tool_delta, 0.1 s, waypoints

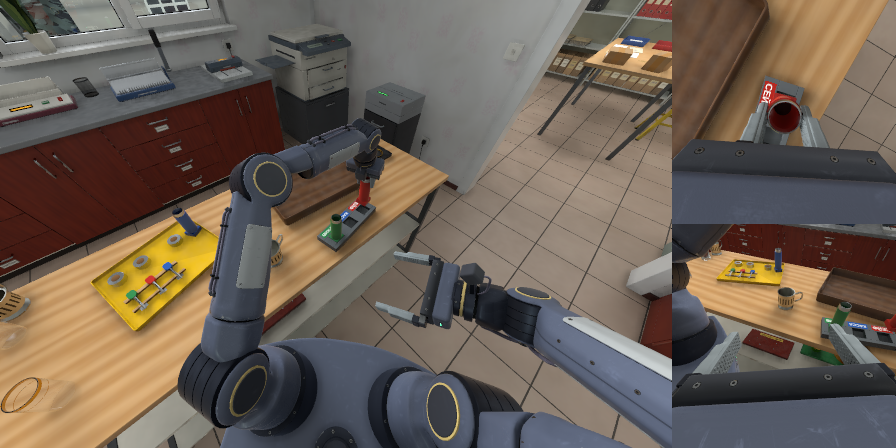R 118 444 207, -82 36 44, 42 -12 90, 110. L 105 519 613, 14 94 29, 90 0 -44, 38. Base. Camera 685, 0 78 63, 100 0 0

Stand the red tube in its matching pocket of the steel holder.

R500500500500500500500 L493501525499502506490 B500500499
